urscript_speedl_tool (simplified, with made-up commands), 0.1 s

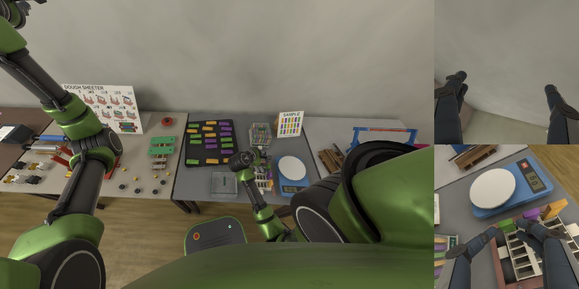R 261 705 325, 67 74 -5, -26 17 -95, 31, tips 0 -24 146, 12 24 147, -12 23 147. L -499 54 508, -39 -28 88, -22 95 21, 126, tips 0 75 145, 12 -74 147, -12 -74 147. Base. Head -14 57. Camera 781, 0 84 54, 100 0 0

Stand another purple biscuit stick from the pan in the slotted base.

right: speedl(in_tool([0.005, -0.026, -0.094, -0.13, -0.42, -0.02]), a=5)
right: rq_move(192)
right: set_thumb([0.000, 0.000, 0.000])
right: set_index([0.000, 0.000, 0.000])
right: set_middle([0.000, 0.000, 0.000])
left: speedl(in_tool([0.000, 0.000, 0.000, 0.00, 0.00, 0.00]), a=5)
left: rq_move(0)
left: set_thumb([0.000, 0.000, 0.000])
left: set_index([0.000, 0.000, 0.000])
left: set_middle([0.000, 0.000, 0.000])
set_base([0.000, 0.000, 0.00])
set_head([0.00, 0.00])
